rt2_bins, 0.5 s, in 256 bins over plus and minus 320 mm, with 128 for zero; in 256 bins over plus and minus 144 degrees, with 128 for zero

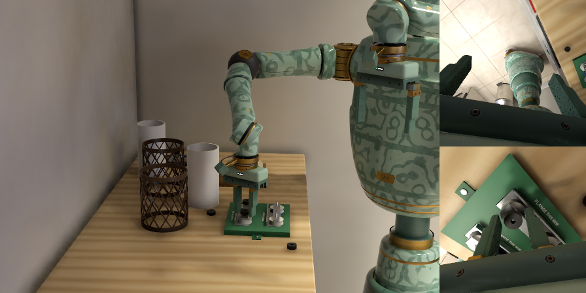R 489 -188 949, 0 0 -100, 25 -97 0, 34. L 517 253 1280, 0 0 -100, 0 -100 0, 110. Base. Camera 1572 1026 1593, -61 -74 -28, -77 63 0

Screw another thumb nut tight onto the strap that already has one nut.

0 128 128 127 128 128 83 214 128 128 128 128 128 128 0 128 128 128
